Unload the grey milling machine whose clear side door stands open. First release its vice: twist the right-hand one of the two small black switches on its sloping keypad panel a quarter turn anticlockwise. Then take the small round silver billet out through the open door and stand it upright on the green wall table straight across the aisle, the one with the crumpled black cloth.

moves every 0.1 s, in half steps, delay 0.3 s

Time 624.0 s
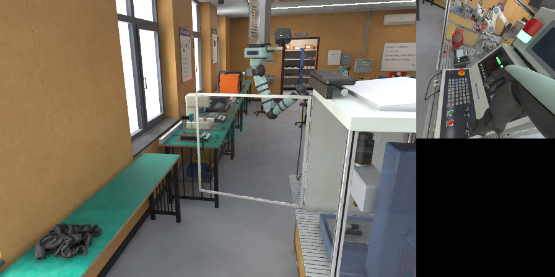C517 R703629785512599505569495428075t515502625i525591626m505592625r489540566l473538560e629633842

R496596504488508501500t500510500i499489500m500489500
R498600506484504507500t500509500i499489500m500489500
R500600506481502511500t500508500i499494500m500495500
R498600506481502513500t500503500i500496500m500496500
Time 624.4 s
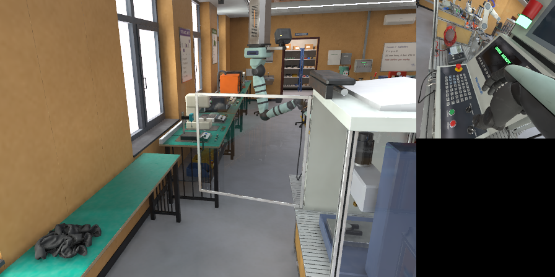C517 R702650785518598502562490422048t515515625i523578626m505578625r489540566l473538560e617637852

R496598504483504515500t500503500
R488594499483508515500t500504499i500496499m500496499r500500499
R482582497483508515500t500501500i500499500m500499500
R478570499485508513500t500501500
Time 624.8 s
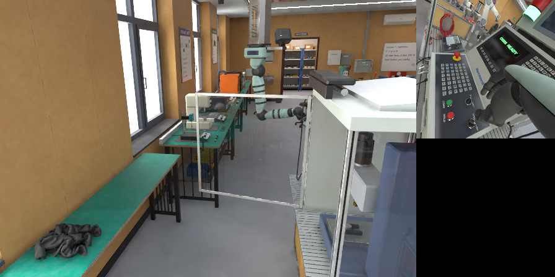C517 R701672785511599489561485422030t515524625i522569626m505569625r489540566l473538560e613638857

R478556499487506511500
R484534497492504508500m500501500r500500501
R492514498
R500502500
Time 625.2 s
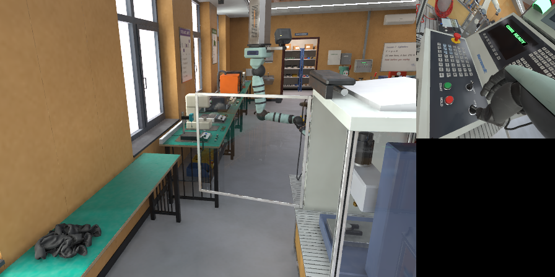C517 R697690785499597477558482421026t515526624i522567626m505566625r489540566l473538560e613639859

hold
hold
hold
R503512488
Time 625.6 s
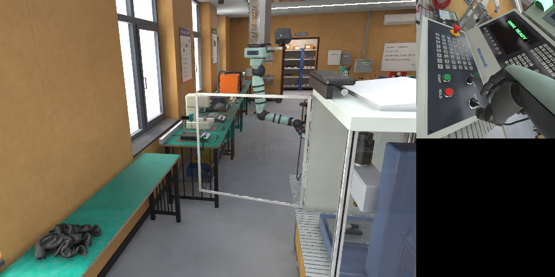C517 R695695784495596473557481420026t515526624i522567626m505567625r489540566l473538560e613638859

R505526476
R504534470
R504536470498502500500
R504536468
R506534470
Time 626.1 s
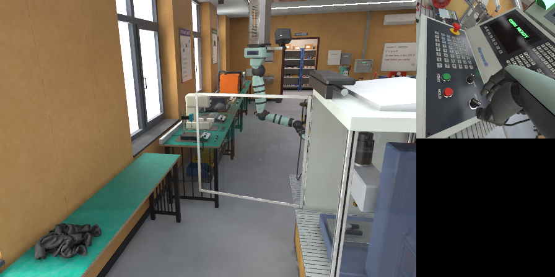C517 R696698782495596474557481420026t515526624i522567626m505567625r489540566l473538560e615638858

R504532474
R503530476
R503526482
R501522486
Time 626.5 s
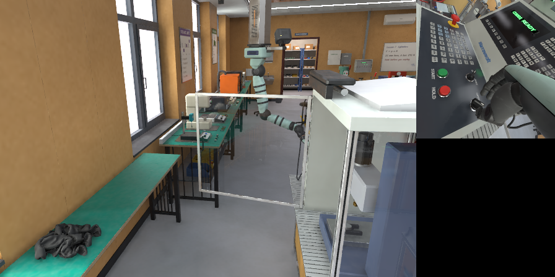C517 R696706775495596473557481420026t515526624i522567626m505567625r489540566l473538560e619637854

R500520492
R498514494
R498508500
R500502500
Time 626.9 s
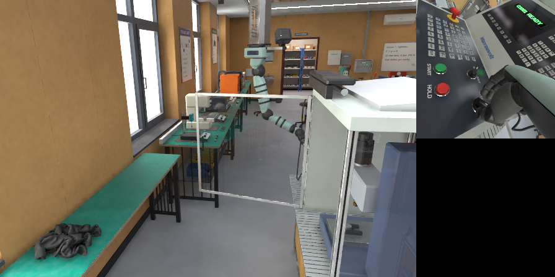C517 R697712771495596473557481420026t515526624i522567626m505567625r489540566l473538560e623636851

hold
hold
Rt500502500i500497500m500498500
Rt500505500i499493500m500495500
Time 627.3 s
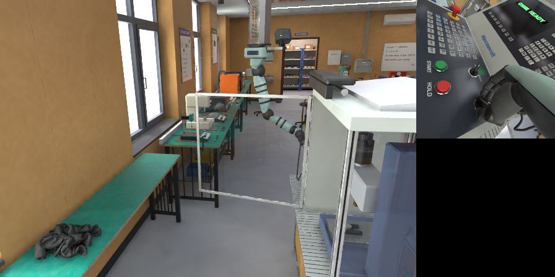C517 R697714770495596473557480420026t515526624i522567626m505567625r489540566l473538560e624636850

Rt500505500
Rt500505500i499493499m500495500
Rt500505500i499493499m500495500
Rt500504500i499494500m500495500
Rt500505500i500495500m500495500
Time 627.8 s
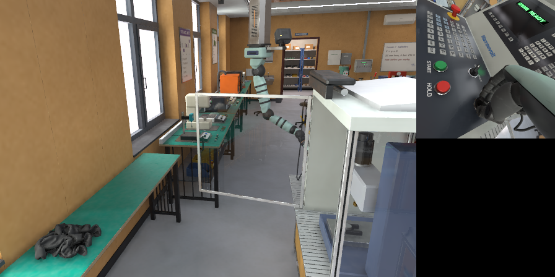C517 R697714770495596473557480420016t515531625i522561626m505563625r489540566l473538560e624636850

Rt500505500i500501500m500500499
Rt500505498i500497498m500497498r500500499
Rt501511496i499494497m500494497r500500497l500500498
Rt501515494i499489496m500490496
Rt502516494m500490496r500500497l500500497
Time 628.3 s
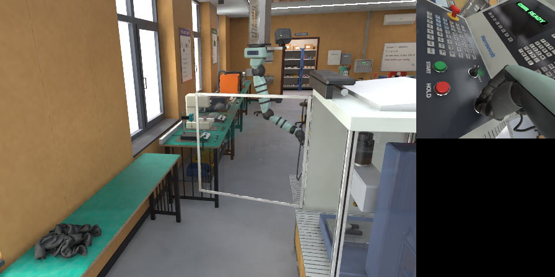C517 R697714770495596473557480420008t515535625i521557626m505560626r489540566l473538560e624636850

R498502500502496500500r500500497
R498502500502478506500l500500498
R498502502503456514500r500500497l500500498
R498502502505436518500r500500497l500500498
R498502502505422522500
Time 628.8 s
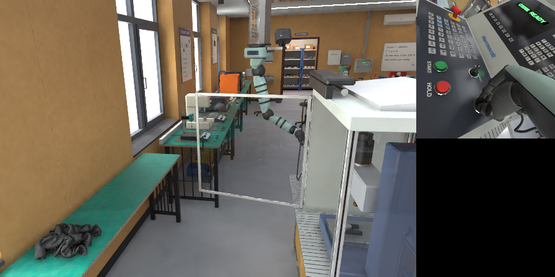C517 R697714770495596473559481422007t515535624i521556625m505559626r489540562l473538556e623636850

R498502502505414524500r500501497l500501498
R498502500505412524500
R498502500507412524500
R498502500507412524500r500501499l500501498
